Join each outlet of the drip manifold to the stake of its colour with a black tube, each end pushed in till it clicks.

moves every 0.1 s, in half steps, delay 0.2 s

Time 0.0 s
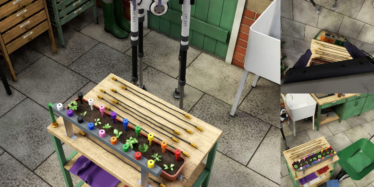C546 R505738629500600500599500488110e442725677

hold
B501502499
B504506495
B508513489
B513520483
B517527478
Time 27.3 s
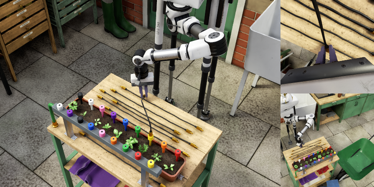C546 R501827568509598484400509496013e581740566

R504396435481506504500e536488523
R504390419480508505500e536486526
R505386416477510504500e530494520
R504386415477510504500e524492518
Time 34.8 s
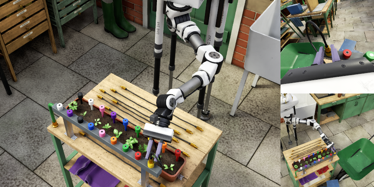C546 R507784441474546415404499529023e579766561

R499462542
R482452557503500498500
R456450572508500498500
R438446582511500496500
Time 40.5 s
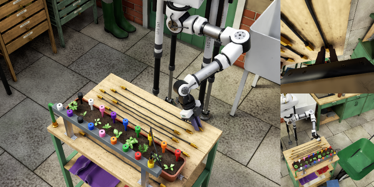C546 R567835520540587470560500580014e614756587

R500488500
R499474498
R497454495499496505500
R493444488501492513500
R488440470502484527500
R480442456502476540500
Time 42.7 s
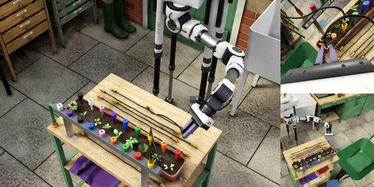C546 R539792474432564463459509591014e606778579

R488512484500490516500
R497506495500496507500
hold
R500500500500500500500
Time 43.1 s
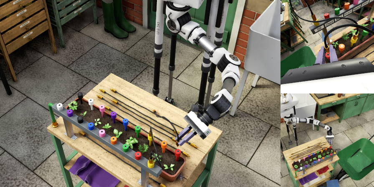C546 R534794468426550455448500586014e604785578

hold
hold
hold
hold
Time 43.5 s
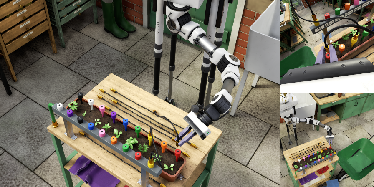C546 R534794468426550455448500586014e604785578

R507512500
R513524499499500498500
R511528496
R501520495
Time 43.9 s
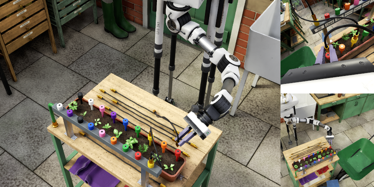C546 R535795468426550455448500586014e604786579

R494514494
R495512496
R497510495
R498510497
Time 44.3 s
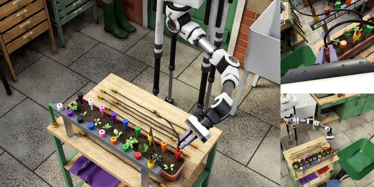C546 R535799467426550455448501586014e603788578

R497514499502500499500
R497522499501500497500
R500522500502500496500
hold
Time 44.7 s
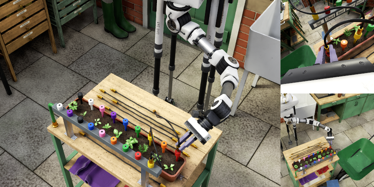C546 R535801466426550455448501586014e603788578

hold
hold
R499524498504500495500
R499530498
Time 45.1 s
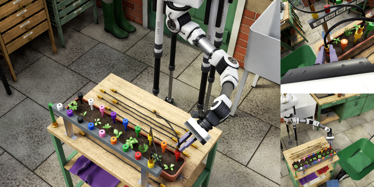C546 R535801467427551455448501586014e603788578

R499534498506500494500
R499536498506500494500
R499536498
R499538498
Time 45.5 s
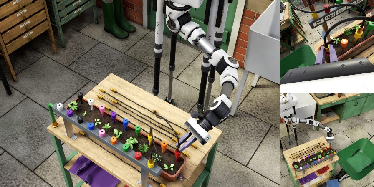C546 R535802467427551455448501585014e603789578

hold
R499538498
R499540498
hold
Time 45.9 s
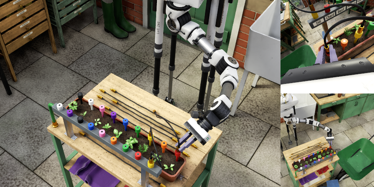C546 R535802467427550454448501585014e603789579

R499540498
R499540498
R499540498
R499540498507500492500
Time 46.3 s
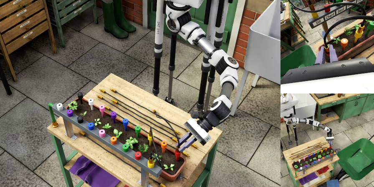C546 R535802467426550454448501585014e603789579

R499540498
hold
R499540498
hold
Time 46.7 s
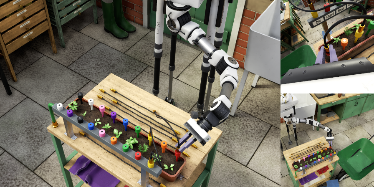C546 R535803466427550454448502585014e603789579

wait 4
R499528498507500496500
R502518499505502497500
R500510500503502501500
R500504500
R500502500500500500500
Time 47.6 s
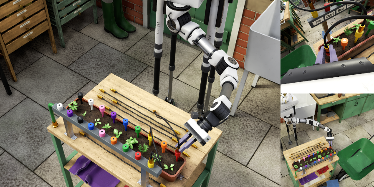C546 R535803466426550455448501586014e603790579

hold
hold
R500502500500500500511
hold
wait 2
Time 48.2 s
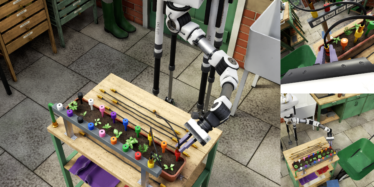C546 R535803466426550455448501586014e603790579

R503498501
R507490505
R515480510
R523466519501498497500
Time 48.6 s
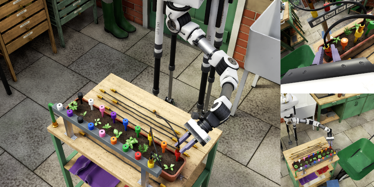C546 R536803467426550455448501586025e603789579

R527456531506492494500
R517444550513484486500
R508436567519474477500e552416535
R500434581523468473500
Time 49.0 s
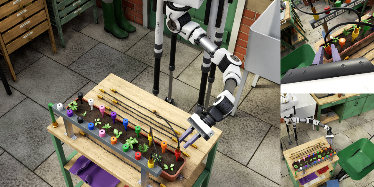C546 R540795471429553454445500584025e610783583

R498436584527464471500
R494442586530464471500
R491450588532464472500
R479472593534462476500
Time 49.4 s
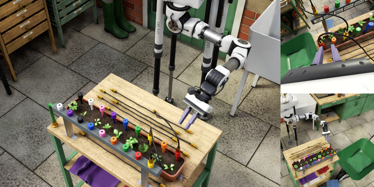C546 R541782487453573450427500569025e617759590

R466492598538462478500
R456510604541460479500
R453514608543460482500e454434480
R452516609542460485500e455472466
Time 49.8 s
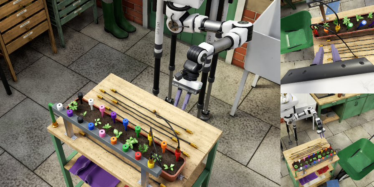C546 R536777506479589460412500547025e612738590

R451516607542460489500e457488462
R451520604539460491500e460486467
R453528599534460494500e467488475
R454550577524460498500e477524467
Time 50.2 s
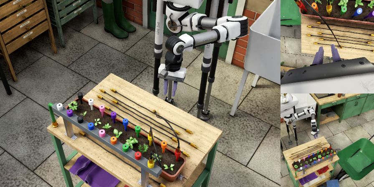C546 R527780528497599484402500520025e604733584

R455574551514460501500e482544464
R456598528505458501500e482546464
R459606517503458501500e478532469
R466592513501466502500e481526474
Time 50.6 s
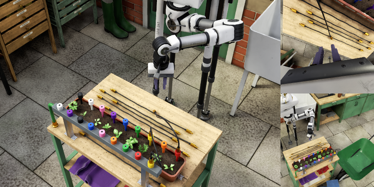C546 R518791542501600497400501492025e600738578

R475568509501474502500
R487538505
hold
hold
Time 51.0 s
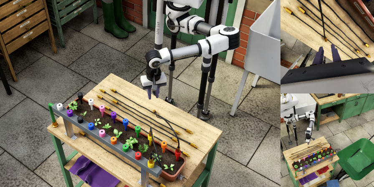C546 R511808544501600498405501470025e596743574

hold
hold
R503524505497502495500
R507552512494506490500
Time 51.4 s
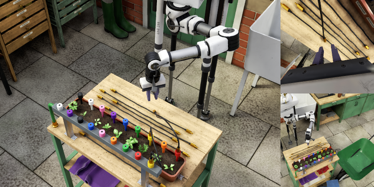C546 R511809544501600498405500470025e596743574

R509580516491510484500
R512592509491512484500
R512582497496508489500
R511562487
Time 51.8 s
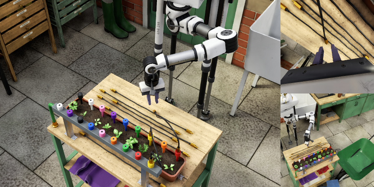C546 R513823546510599492403508475025e593745571

R509538483499500498500
R506522490
R501508495
R499502498
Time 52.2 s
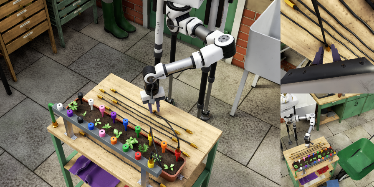C546 R515832544512599492403510477025e592749569

hold
hold
hold
R500500500500500500475
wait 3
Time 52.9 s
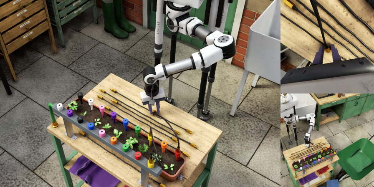C546 R515833544512599492403510477025e592750569

hold
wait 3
R499488503
R499474505
R498452504498502501500
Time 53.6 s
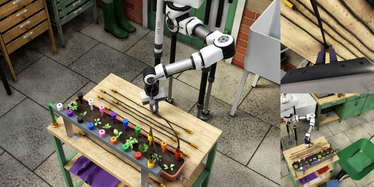C546 R515833544512599492403510477013e592749569

R495436496494504501500
R496414477487506501500
R497400458480510502500e507454521
R498390444476512502500e511456524
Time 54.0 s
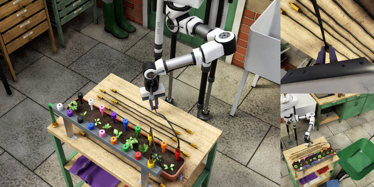C546 R514822544511599488403509478013e593742572

R497386439474514503500e513486515
R496384437474514503500e512488514
R496386437471514503500e507486512
R495390431471514503500e502496503
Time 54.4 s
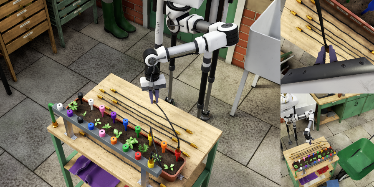C546 R513799533508596472401504486013e596737576

R491396424471514503500e498502497
R486408411474514503500
R481418398471514503500
R478426390471516503500
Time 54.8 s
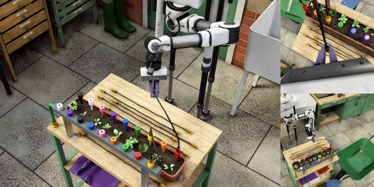C546 R512778518502589454400500495013e595735576

R476432387470516504500
R473448381471514505500
R468464380472514504500
R463480376472516504500
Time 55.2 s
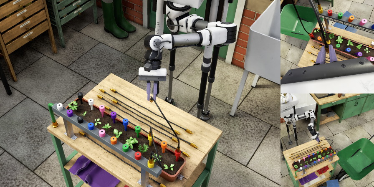C546 R508763496495578438400498506013e589734572

R460490375471516505500
R461504377471514505500
R461516384472514504500
R466546404472514504500
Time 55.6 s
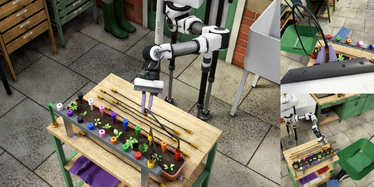C546 R501759471486565426401497517013e580740566

R471570425474514503500
R477576448479512503500
R483562466485508502500
R489538485491504501500
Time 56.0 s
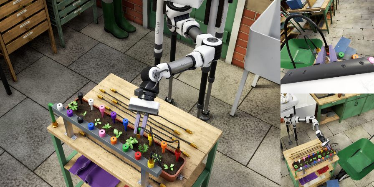C546 R494768453477551417403499526013e575752561

hold
hold
hold
hold
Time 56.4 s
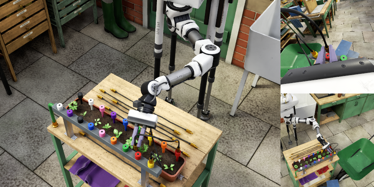C546 R493774450475546415404501529013e574755560

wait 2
R509514504498500504500
R516528504494500506500
R516532500
R506522494
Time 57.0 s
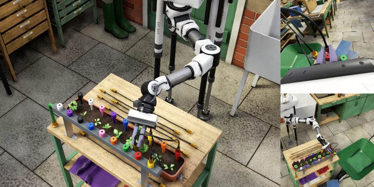C546 R494776451474545415404500528013e577758561

R499514491
R498512492
R499512494
R499512494
